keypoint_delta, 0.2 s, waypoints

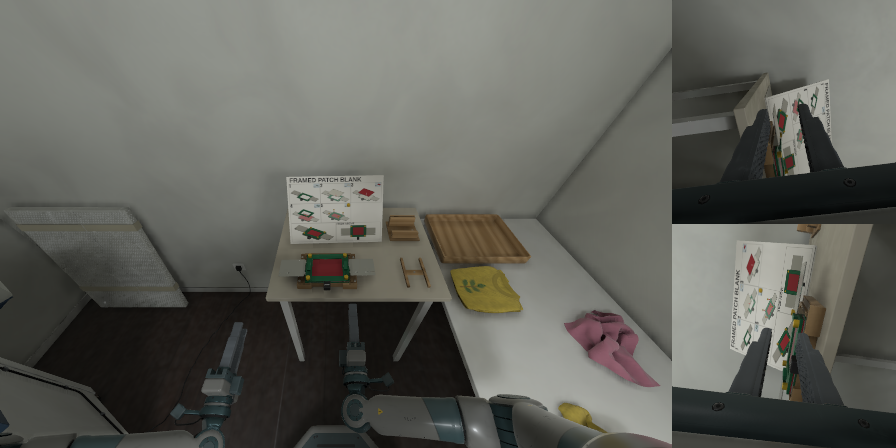R 54 718 353, 0 0 100, 1 100 0, 30. L -289 705 286, 0 0 100, -1 -100 0, 35. Base. Head 0 43. Camera 869, 0 68 73, 100 0 0

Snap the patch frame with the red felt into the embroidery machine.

R455518534498502500498502500 L500500500 B500500500
